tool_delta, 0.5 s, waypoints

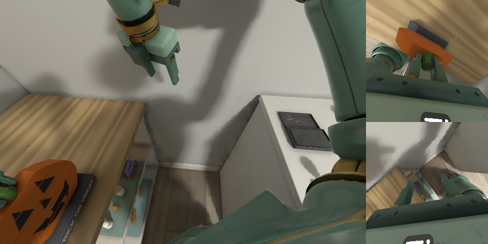R -52 208 326, 16 94 29, 87 1 -49, 64. L -322 270 61, -3 100 2, -19 -2 98, 26. Base. Camera 455, 0 78 63, 100 0 0

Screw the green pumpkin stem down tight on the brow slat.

R500500500 L500499503501500622474 B500500500
